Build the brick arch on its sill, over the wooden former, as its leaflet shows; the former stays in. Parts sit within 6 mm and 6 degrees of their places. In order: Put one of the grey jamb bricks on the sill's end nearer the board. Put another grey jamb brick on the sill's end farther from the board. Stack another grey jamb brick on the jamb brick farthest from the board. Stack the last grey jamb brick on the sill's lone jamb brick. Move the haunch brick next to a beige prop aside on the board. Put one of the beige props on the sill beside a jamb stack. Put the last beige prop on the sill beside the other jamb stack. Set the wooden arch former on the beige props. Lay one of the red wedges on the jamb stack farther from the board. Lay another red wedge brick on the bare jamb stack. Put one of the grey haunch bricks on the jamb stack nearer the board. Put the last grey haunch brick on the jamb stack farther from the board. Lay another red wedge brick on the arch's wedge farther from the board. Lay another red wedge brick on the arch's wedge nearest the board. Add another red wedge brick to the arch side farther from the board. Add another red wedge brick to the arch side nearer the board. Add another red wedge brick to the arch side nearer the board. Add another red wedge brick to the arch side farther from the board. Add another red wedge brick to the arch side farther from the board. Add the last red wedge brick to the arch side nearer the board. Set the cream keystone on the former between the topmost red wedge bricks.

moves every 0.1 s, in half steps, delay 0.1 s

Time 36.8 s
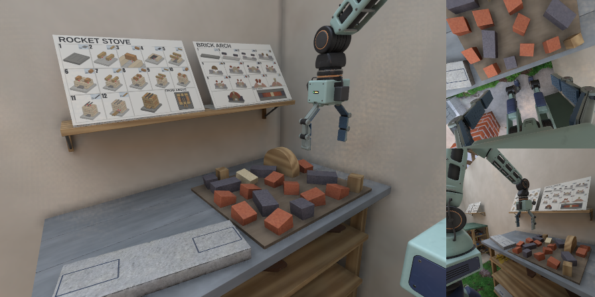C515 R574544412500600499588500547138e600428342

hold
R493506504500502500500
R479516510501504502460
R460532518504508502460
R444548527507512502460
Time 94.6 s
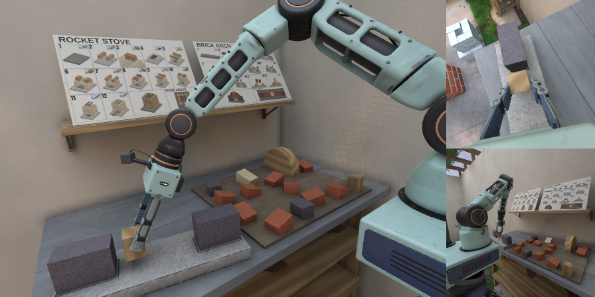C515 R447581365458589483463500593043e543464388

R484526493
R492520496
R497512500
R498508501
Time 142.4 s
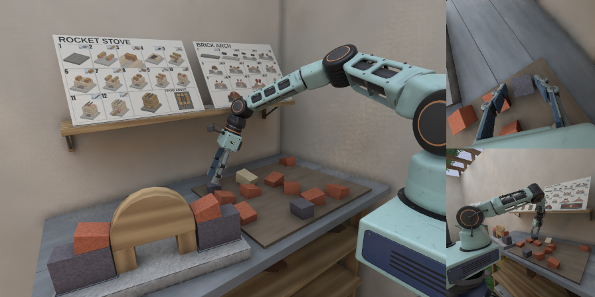C515 R489584462456589489476500597071e589490426

R500500500
hold
Re490486495
Re477470488
Re469462482
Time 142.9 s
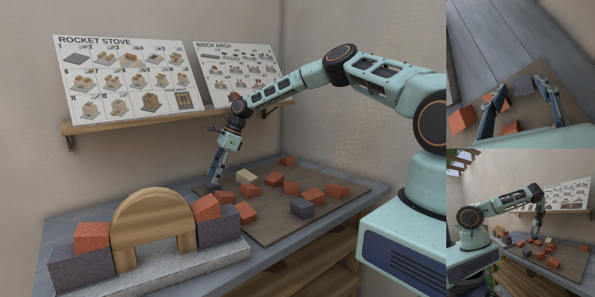C515 R489584462456589489476500597071e587486425

Re466462479
R500498500e463466478
Re462470477
Re462472477
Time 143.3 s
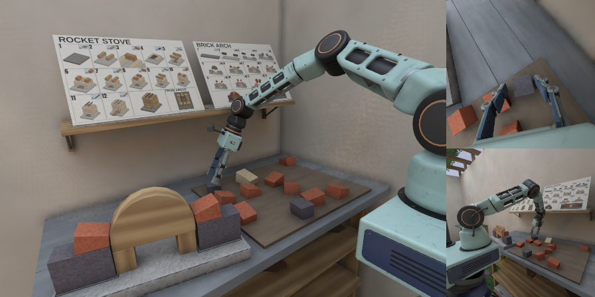C515 R489584462456589489476500597071e581480421

Re462476477
R500498500500500500503e461478475
Re462482477
hold
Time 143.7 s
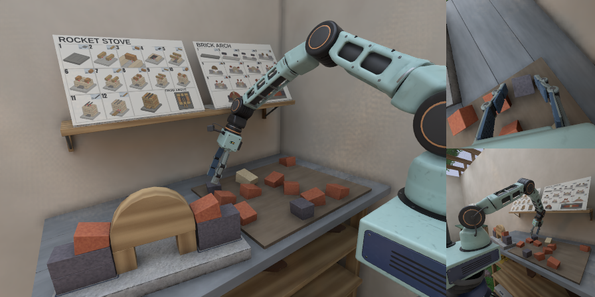C515 R489584462456589489476500597071e573475416

hold
hold
hold
hold
hold
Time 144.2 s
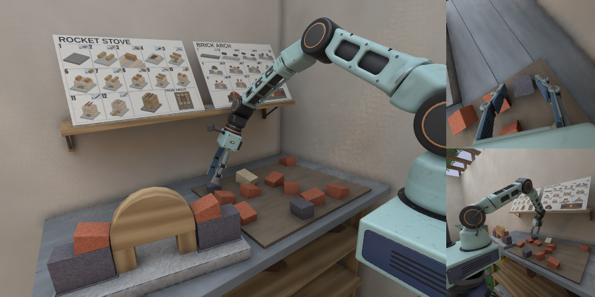C515 R489584462456589489476500597074e570474415

R500518503498500501500
R501536504
R501544504
R498540501
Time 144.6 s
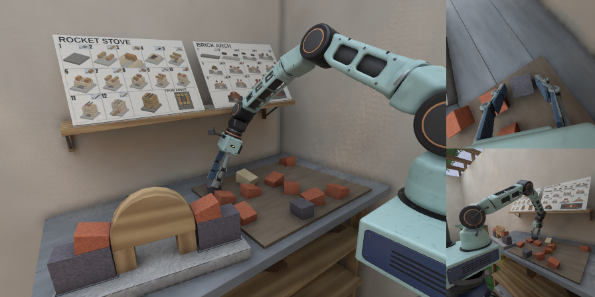C515 R489590463456589488476501597074e570478417

R500532500
R500518500
R500508500
hold
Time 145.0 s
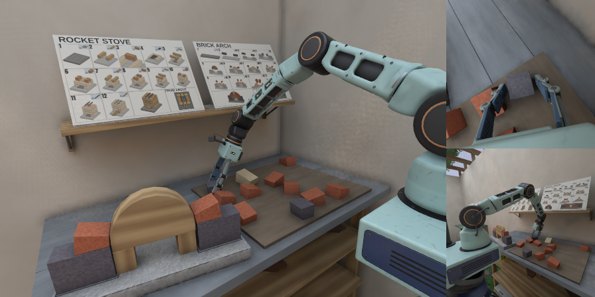C515 R489595462456589488476501597074e570481418

hold
R500500500500500500472
hold
hold
hold
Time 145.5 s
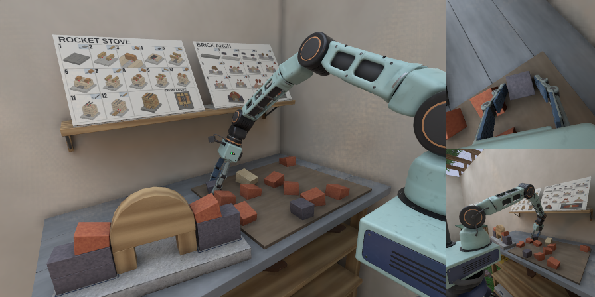C515 R489595462456589488476501597066e570482418

hold
hold
hold
hold
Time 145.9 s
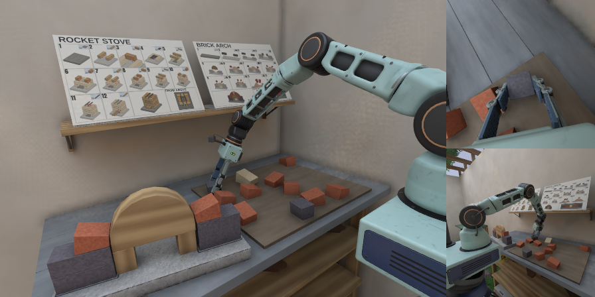C515 R489595462456589488476501597055e570482418

R500480500e495484491
R502458499
R504438492501500502500
R509432479501500504500
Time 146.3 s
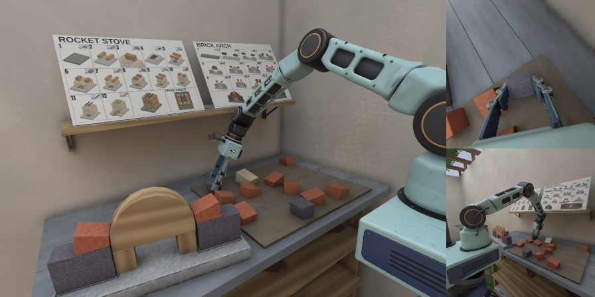C515 R489589462456589489476501597055e570475416

R518430453501498504500
R525434424501496504500
R528442403500496503500
R527450393497494500500
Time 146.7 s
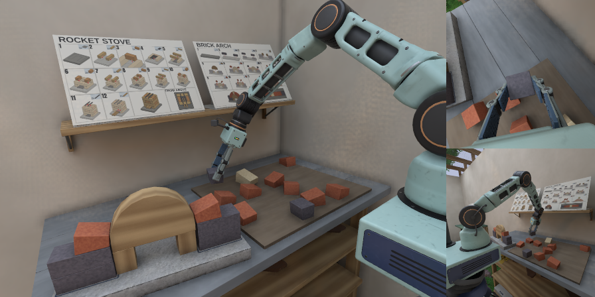C515 R492576452453588490475498597055e577463410

R527458386499492498500
R525464384499492498500
R527470383497492497500
R526474382497492497500
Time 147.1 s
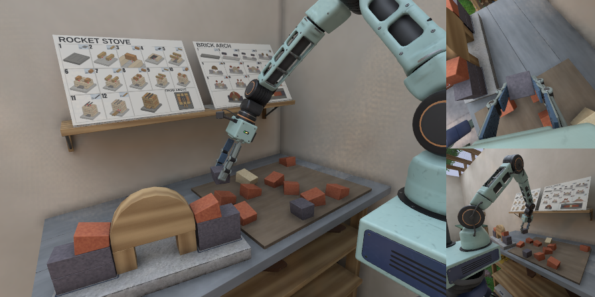C515 R498567428453588488471498596055e584447396

R524478380497492497500
R522482384497492497500
R515490403499494496500
R509496424497494497500
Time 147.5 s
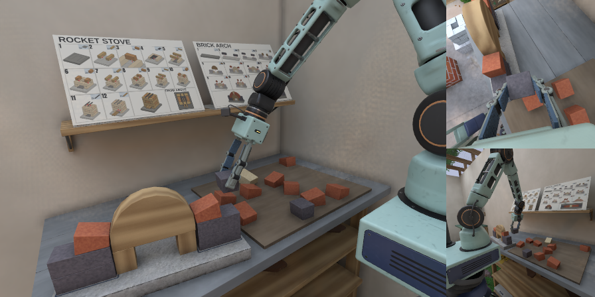C515 R503562402456588485466499594055e588436382

R504502446
R503506466
R499506480500498500500
R497506490
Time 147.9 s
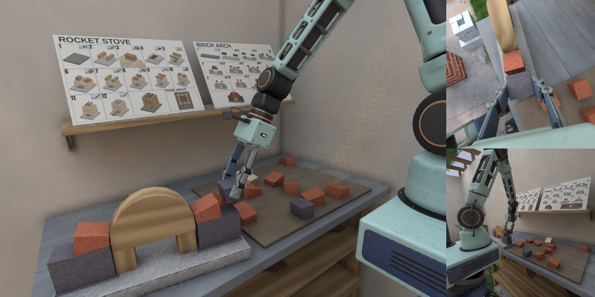C515 R505562389457589484464500593055e588434376

hold
R500500500
hold
hold
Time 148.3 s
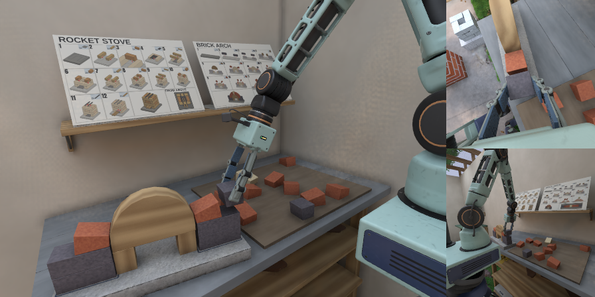C515 R504563388457589483463500593055e587434377

R492510496497500500500
R486520493
R489522496
R495516497
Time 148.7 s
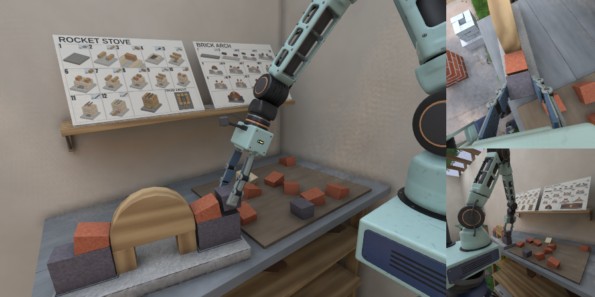C515 R502567387458589482463501593055e585436380

R499510498
R500508500
hold
R500500500500500500516
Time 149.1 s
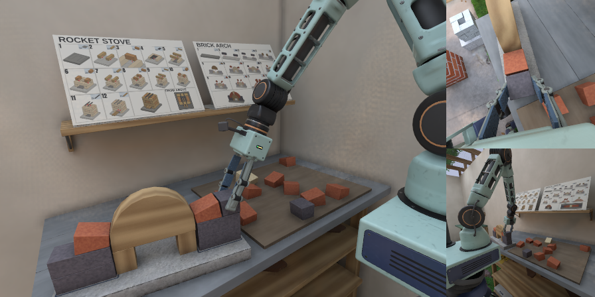C515 R502569387458589482463501593055e584437382

R500500500
hold
hold
hold
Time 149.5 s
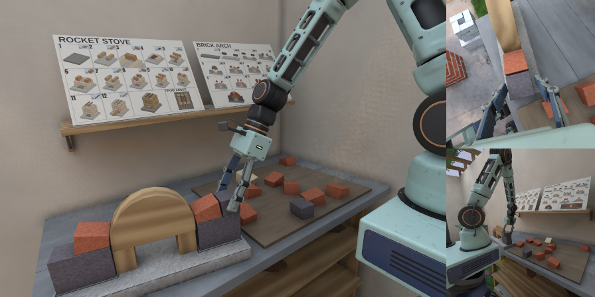C515 R502569387458589482463501593071e584437382

hold
R508484504
R519468507
R526456509
R530452511
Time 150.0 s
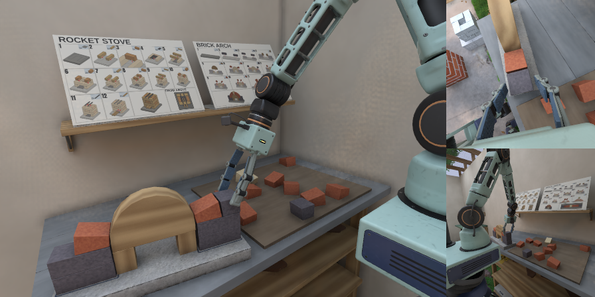C515 R505563388457589483463501593071e588434377

R541458518503500495500
R552474524505498488500
R571496534509496474503
R587516544515496461503
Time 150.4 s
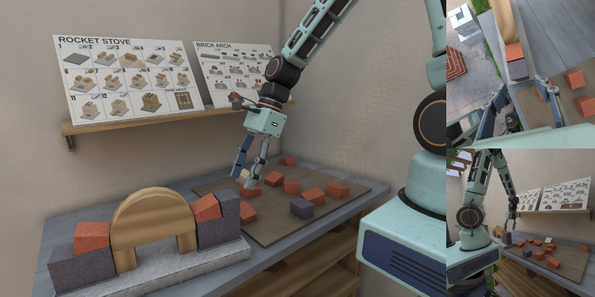C515 R515556392464592485463500593071e591430368

R595532551519496455500
R598542554523496449500
R598548554524496448500
R592552553524496448500
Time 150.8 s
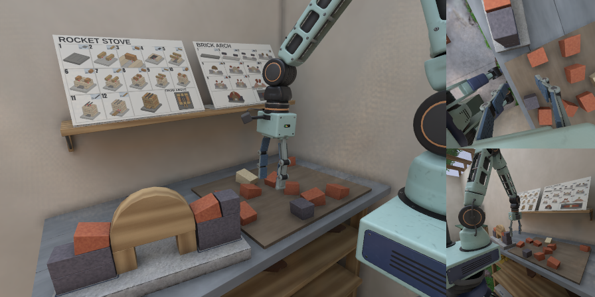C515 R536564403497600498460501591074e587430366

R589556550525496450500
R581556547524496454500
R565550537520496465500
R545542528513496476500
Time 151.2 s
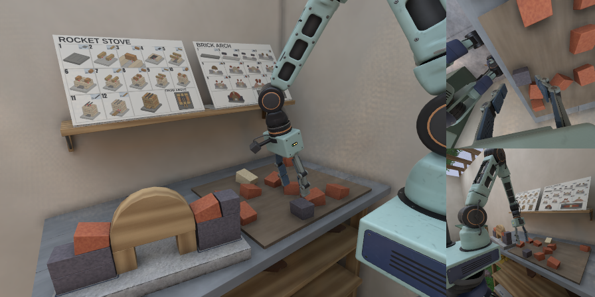C515 R556577414533593515457500590074e573437376

R529532515510498484500
R518524509
R510516505503500495500
R504512502
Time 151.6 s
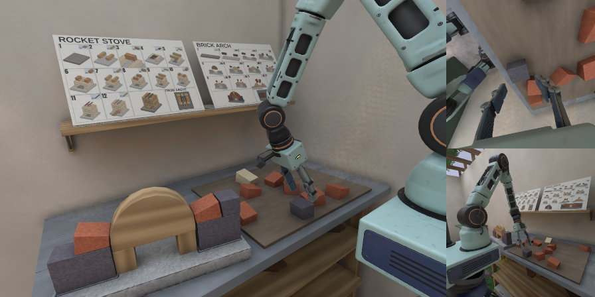C515 R561582416540590519456500590074e568441379

R501506502
hold
hold
hold
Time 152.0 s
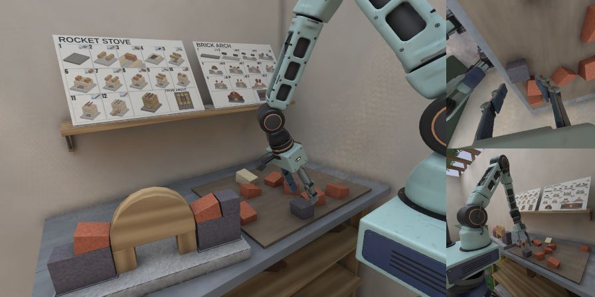C515 R561583416541589520456500590074e566442380

R500520500500498500500
R502538499
R500544500
R500542500
